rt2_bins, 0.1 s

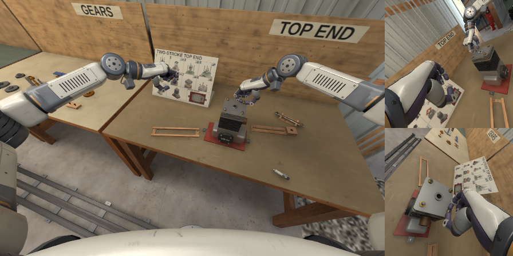R 616 -233 215, 0 -1 -100, 55 84 -1, 2, tips 18 35 106, 19 58 108, 7 45 63, -10 42 56, -22 42 51. L 638 85 292, 22 -45 -87, -39 77 -50, 10, tips 18 -29 106, 18 -65 108, 6 -44 74, -10 -40 66, -21 -39 59. Base. Head 0 50. Camera 125 0 632, 64 0 -77, 0 -100 0

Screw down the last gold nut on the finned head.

0 127 128 128 127 128 97 255 128 128 128 128 128 128 128 128 128 128 128 128 128 128 128 128 128 128 128 128 128 227 128 128 128 128 128 128 128 128 128 128 128 128 128 128 128 128 128 128 128 128
